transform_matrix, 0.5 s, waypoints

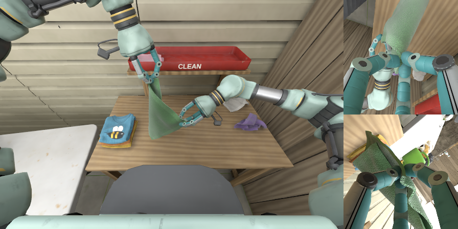R 406 -44 256, -25 79 -56, -45 42 79, 0, tips 0 -5 147, 9 7 148, -5 3 148. L 450 70 429, -4 -25 -97, 65 73 -21, 0, tips 0 8 142, 2 -6 141, -8 3 140. Base. Head 0 48. Camera 105 -1 640, 67 0 -75, 0 -100 0
right matrix: -0.857 -0.450 -0.252 0.406 -0.452 0.420 0.787 -0.044 -0.248 0.788 -0.564 0.256; gripper: 0.000; thumb: 0.000 -0.005 0.147; index: 0.009 0.007 0.148; middle: -0.005 0.003 0.148
left matrix: -0.763 0.646 -0.040 0.450 0.634 0.733 -0.246 0.070 -0.129 -0.213 -0.968 0.429; gripper: 0.000; thumb: 0.000 0.008 0.142; index: 0.002 -0.006 0.141; middle: -0.008 0.003 0.140
base: 0.000 0.000 0.000
head: 0.000 0.838

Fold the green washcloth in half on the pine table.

right matrix: -0.842 -0.518 -0.153 0.417 -0.479 0.586 0.654 -0.097 -0.249 0.624 -0.741 0.283; gripper: 0.053; thumb: 0.000 0.029 0.119; index: -0.031 -0.018 0.105; middle: 0.033 -0.019 0.104
left matrix: -0.941 0.337 -0.042 0.447 0.333 0.888 -0.317 0.080 -0.069 -0.312 -0.948 0.399; gripper: 0.028; thumb: 0.000 -0.015 0.126; index: -0.023 0.013 0.114; middle: 0.022 0.012 0.115
